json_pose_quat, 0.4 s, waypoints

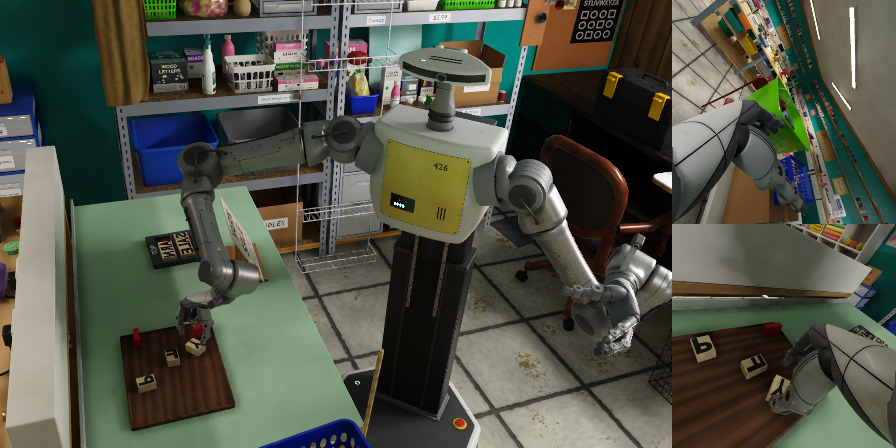R 529 -430 63, 24 -3 -97, -9 -100 1, 32, tips 13 17 134, 17 84 135, 7 47 80, -11 43 71. L 484 438 468, 74 -67 12, -67 -70 24, 104, tips 9 10 133, 25 -112 135, 6 -113 135, -11 -113 131. Base. Camera 1507 389 1199, -77 -35 -53, -44 90 6
{"right": {"position": [0.529, -0.430, 0.063], "rotation": [0.009, 0.992, -0.046, 0.120], "gripper": 0.032, "thumb": [0.013, 0.017, 0.134], "index": [0.017, 0.084, 0.135], "middle": [0.007, 0.047, 0.080], "ring": [-0.011, 0.043, 0.071]}, "left": {"position": [0.484, 0.438, 0.468], "rotation": [0.353, 0.644, -0.160, 0.659], "gripper": 0.104, "thumb": [0.009, 0.010, 0.133], "index": [0.025, -0.112, 0.135], "middle": [0.006, -0.113, 0.135], "ring": [-0.011, -0.113, 0.131]}, "base": [0.000, 0.000, 0.000]}

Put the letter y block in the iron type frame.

{"right": {"position": [0.530, -0.431, 0.032], "thumb": [0.013, 0.016, 0.134], "ring": [-0.011, 0.044, 0.071]}, "left": {"position": [0.485, 0.438, 0.468]}}
